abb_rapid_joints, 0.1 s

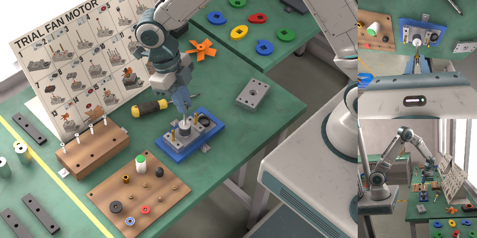R joints -15 35 19 107 -4 60 22, 403 231 149, -36 -9 -93, 24 -97 -1, 15. Torso joints 557. Base. Camera -168 802 1117, 45 -43 -78, -69 -72 0
MoveAbsJ [-15.5,34.8,19.5,107.3,-4.1,60.3,22.1], vmax, fine, tool0;
g_MoveTo 14.6;
Set_torso [556.6];
Set_base [0.0,0.0,0.0];

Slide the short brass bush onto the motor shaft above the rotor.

MoveAbsJ [-16.2,38.3,18.5,107.9,-5.1,56.2,22.4], vmax, fine, tool0;
g_MoveTo 0.0;
Set_base [0.1,0.0,0.0];
